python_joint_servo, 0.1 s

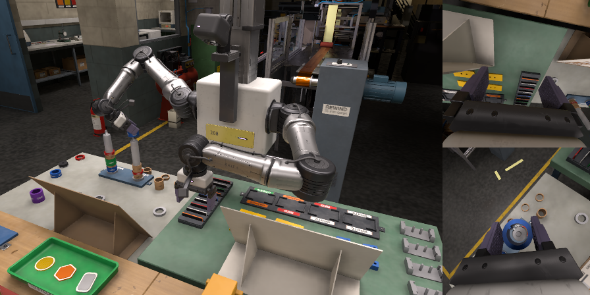R joints 53 128 -84 126 -60 96 -149, 56 -515 298, -55 45 -71, 64 77 -1, 52. L joints 87 25 -83 111 89 -96 86, 447 44 309, 0 0 -100, 0 -100 0, 94. Torso joints 387. Base. Camera 1111 425 865, -82 -37 -44, -42 91 2
right.servo_j([0.929, 2.240, -1.474, 2.197, -1.049, 1.674, -2.602])
right.gripper.move(0.052)
left.servo_j([1.512, 0.438, -1.454, 1.941, 1.554, -1.674, 1.499])
left.gripper.move(0.094)
torso.move(0.387)
base.move(0.000, 0.000, 0.000)

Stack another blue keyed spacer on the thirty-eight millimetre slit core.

right.servo_j([0.929, 2.233, -1.484, 2.191, -1.053, 1.665, -2.602])
right.gripper.move(0.042)
